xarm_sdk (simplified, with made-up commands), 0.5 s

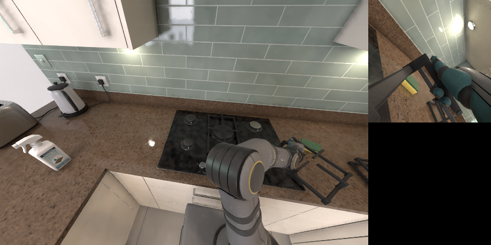R 420 -272 122, 19 -46 -87, 64 -61 47, 0, tips 50 85 63, 18 42 67, 4 40 66. Base. Head 10 43. Camera 22 172 619, 72 13 -68, 17 -98 0
arm.set_servo_cartesian([420.1, -272.4, 121.9, 151.7, 10.2, 40.8])
arm.set_gripper_position(0)
arm.move_thumb(50.4, 84.8, 63.3)
arm.move_index(18.5, 42.0, 66.6)
arm.move_middle(4.2, 39.5, 66.0)
base.move(0.0, 0.0, 0.0)
head.move(10.0, 42.9)

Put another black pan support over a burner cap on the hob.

arm.set_servo_cartesian([486.1, -136.7, 116.2, 152.2, 11.2, 53.7])
arm.move_thumb(54.8, 80.5, 66.8)
arm.move_index(18.7, 42.9, 64.2)
arm.move_middle(4.1, 41.0, 63.0)
base.move(0.0, 0.1, 0.0)
